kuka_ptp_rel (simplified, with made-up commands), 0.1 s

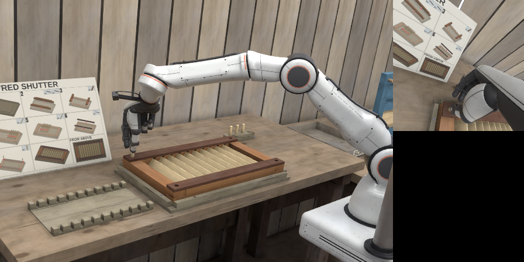R joints -40 48 59 -56 69 57, 725 418 101, 0 0 -100, 94 -35 0, 17, tips 21 49 176, 34 86 178, 9 87 178, -14 57 94, -30 56 84. Torso joints 465. Base. Camera -585 1319 725, 70 -63 -33, -64 -76 11

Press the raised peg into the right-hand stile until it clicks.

GRIP(19.3)
